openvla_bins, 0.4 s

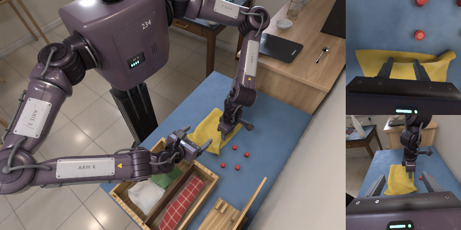R 94 74 776, 63 -35 69, 76 48 -45, 89. L 258 90 991, 10 58 81, -71 61 -34, 49. Base. Camera 901, -10 -59 -80

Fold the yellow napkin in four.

128 128 128 128 128 128 205 129 131 132 128 128 128 114 128 128 128
